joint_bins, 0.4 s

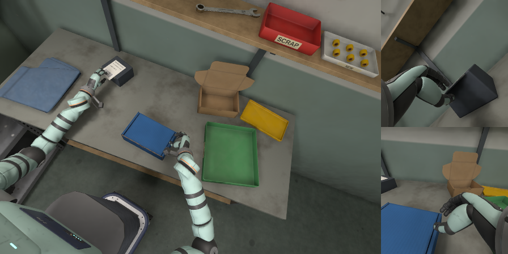R joints 44 45 -28 111 67 -75 94, 548 -108 982, 8 64 -77, 99 -12 0, 26, tips 13 20 105, 18 58 105, 4 59 105. L joints 26 24 3 84 -22 -22 54, 665 383 926, 79 18 -59, -58 -13 -81, 20, tips 13 -23 104, 18 -56 105, 4 -55 105. Torso joints 249. Base. Camera 277 -215 1757, 42 9 -90, 49 -86 15

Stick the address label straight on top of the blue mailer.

128 128 128 128 128 128 128 80 128 128 128 128 128 128 128 128 128 132 128 129 122 126 131 128 47 128 126 128 128 130 128 128 131 128 128 128 128 128
